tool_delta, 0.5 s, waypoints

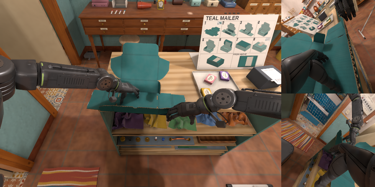R 171 516 277, -9 100 1, -99 -9 15, 81, tips 13 -12 103, 18 91 103, 3 91 104, -11 92 101, -23 89 85. L -56 532 407, 0 100 1, -89 1 -46, 78, tips 13 6 105, 18 -85 105, 3 -85 105, -11 -85 102, -24 -84 88. Base. Head 0 50. Camera 1376, 0 77 64, 100 0 0

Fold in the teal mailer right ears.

R438557500500500500500t500500500m500500500r500500500l499501499 L501500507497501501502t500500500m501495502r501501501l500499500 B500500500
